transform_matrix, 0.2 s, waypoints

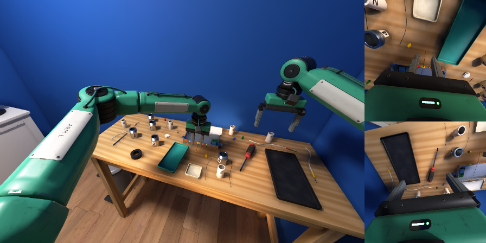R 669 -183 237, 0 0 -100, 0 100 0, 110. L 671 111 74, -1 0 -100, 2 100 0, 32. Camera 142 26 536, 81 25 -53, 29 -96 0
right matrix: -1.000 0.000 -0.002 0.669 0.000 1.000 -0.001 -0.183 0.002 -0.001 -1.000 0.237; gripper: 0.110
left matrix: -1.000 0.021 -0.009 0.671 0.021 1.000 0.004 0.111 0.009 0.004 -1.000 0.074; gripper: 0.032

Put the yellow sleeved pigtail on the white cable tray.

right matrix: -1.000 0.000 -0.001 0.668 0.000 1.000 -0.001 -0.182 0.001 -0.001 -1.000 0.237
left matrix: -1.000 0.021 -0.004 0.671 0.021 1.000 0.002 0.112 0.004 0.002 -1.000 0.068
